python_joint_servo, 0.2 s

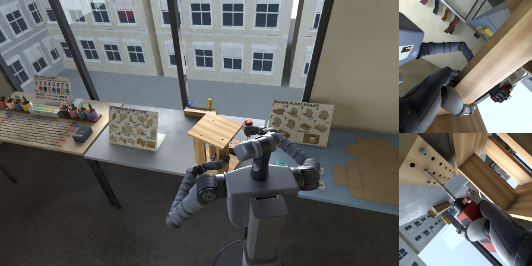R joints 45 29 -46 83 77 -27 -127, 719 -79 1001, 98 18 -9, -20 94 -27, 0, tips 24 33 125, 21 47 113, 5 33 95, -8 32 94, -26 43 104. L joints -2 36 -13 110 -46 54 -9, 457 113 1001, 76 -60 25, 62 79 0, 56, tips 15 -12 124, 21 -83 126, 4 -83 125, -13 -83 121, -27 -85 109. Torso joints 717. Base. Camera -663 232 2225, 74 1 -67, -6 -100 -8
right.servo_j([0.788, 0.505, -0.795, 1.450, 1.340, -0.465, -2.225])
right.gripper.move(0.000)
right.move_thumb(0.024, 0.033, 0.125)
right.move_index(0.021, 0.047, 0.113)
right.move_middle(0.005, 0.033, 0.095)
right.move_ring(-0.008, 0.032, 0.094)
right.move_little(-0.026, 0.043, 0.104)
left.servo_j([-0.039, 0.635, -0.222, 1.916, -0.800, 0.938, -0.158])
left.gripper.move(0.056)
left.move_thumb(0.015, -0.012, 0.124)
left.move_index(0.021, -0.083, 0.126)
left.move_middle(0.004, -0.083, 0.125)
left.move_ring(-0.013, -0.083, 0.121)
left.move_little(-0.027, -0.085, 0.109)
torso.move(0.717)
base.move(0.000, 0.000, 0.000)

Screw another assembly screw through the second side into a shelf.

right.servo_j([0.780, 0.504, -0.798, 1.442, 1.354, -0.457, -2.254])
right.move_thumb(0.020, 0.054, 0.119)
right.move_index(0.019, 0.033, 0.104)
right.move_middle(0.006, 0.026, 0.078)
right.move_ring(-0.006, 0.025, 0.085)
right.move_little(-0.017, 0.036, 0.098)
left.servo_j([-0.035, 0.634, -0.224, 1.914, -0.800, 0.937, -0.156])
